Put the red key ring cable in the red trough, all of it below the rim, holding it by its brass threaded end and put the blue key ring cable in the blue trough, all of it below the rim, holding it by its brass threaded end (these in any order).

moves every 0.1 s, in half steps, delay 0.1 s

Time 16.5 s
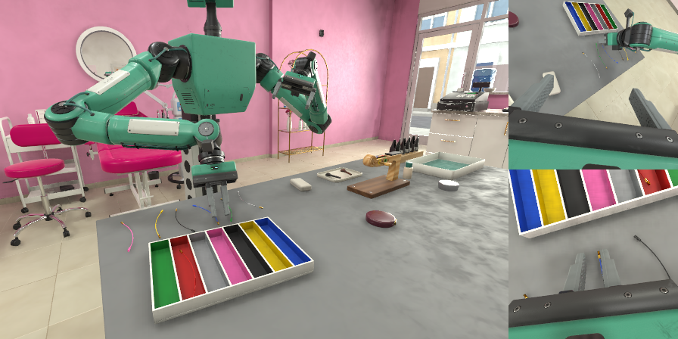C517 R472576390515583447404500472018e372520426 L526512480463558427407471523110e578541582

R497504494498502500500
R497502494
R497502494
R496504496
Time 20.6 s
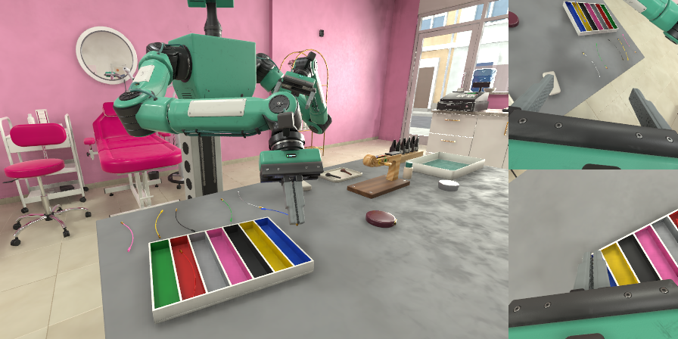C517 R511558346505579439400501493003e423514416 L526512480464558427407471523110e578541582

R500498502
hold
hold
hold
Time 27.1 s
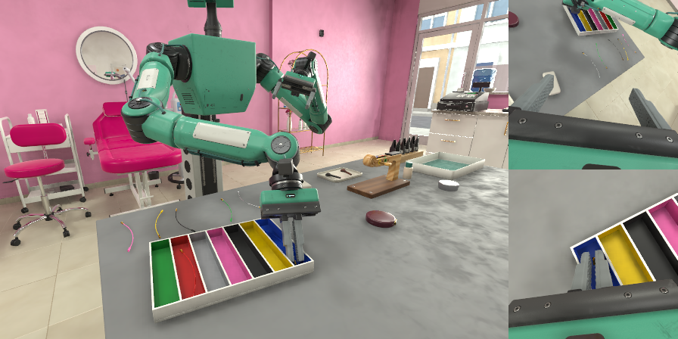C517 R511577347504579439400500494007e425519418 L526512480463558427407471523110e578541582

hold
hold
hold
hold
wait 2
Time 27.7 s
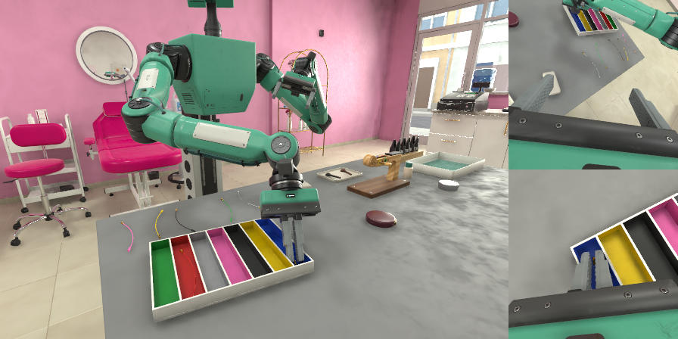C517 R511577347504579439400500494007e425519418 L526512480463558427407471523110e578541582

R498494502
R498488502
R498472500
R498452500
R496434504
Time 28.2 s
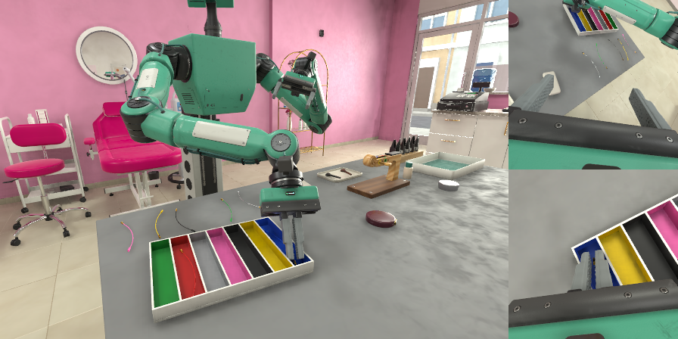C517 R511574347504579439400500493007e424517417 L526512480463558427407471523110e578541582

R493422511
R484418525
R472418541
R465424553498500500540
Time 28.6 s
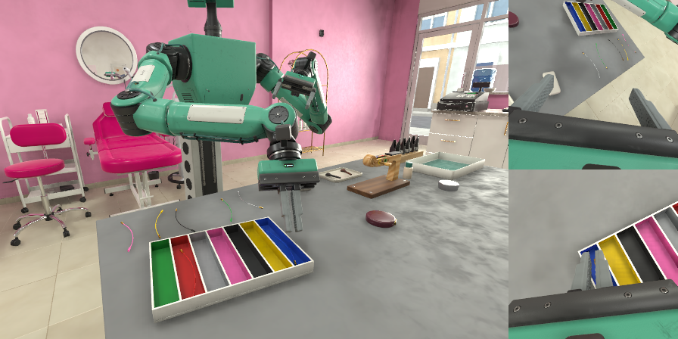C517 R509559350504579439400500493007e418512414 L526512480463558427407470523110e578541582

R460434556500500500540
R467450547500502500540
R479468532500502500540
R488484517500500502540
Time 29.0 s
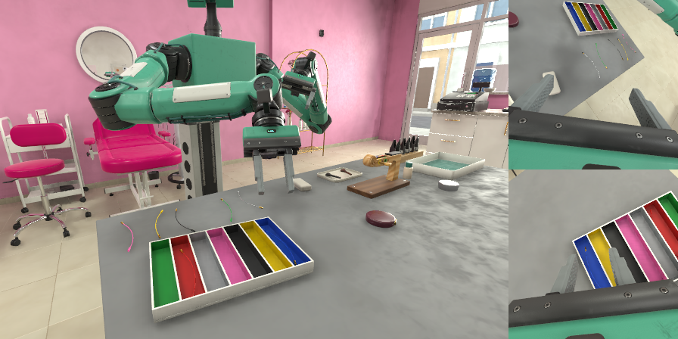C517 R502546361504579438400500494062e409509413 L526512480463558427407471523110e578541582

R495494508502500502537
hold
R500498502500500500500
hold
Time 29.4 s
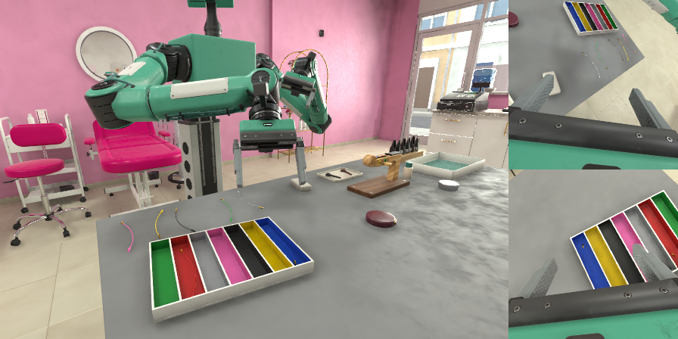C517 R501545362503579439400499494110e409509413 L526512480463558427407471523110e578541582

hold
hold
hold
hold
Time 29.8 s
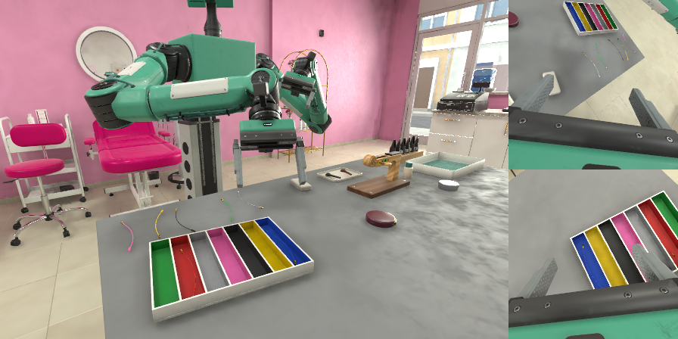C517 R501545362504579439400500494110e409509413 L526512480463558427407471523110e578541582

hold
hold
hold
hold
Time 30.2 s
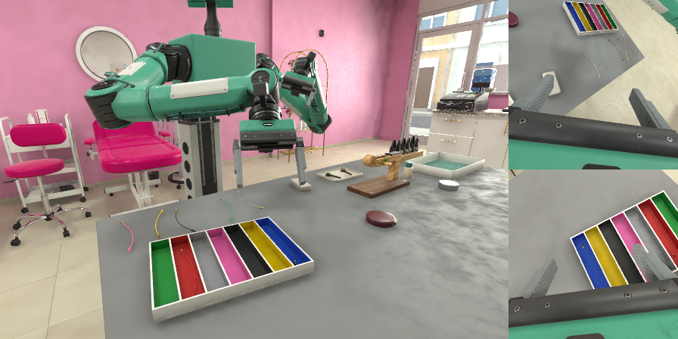C517 R501545362504579439400499494110e409509413 L526512480463558427407471523110e578541582

done
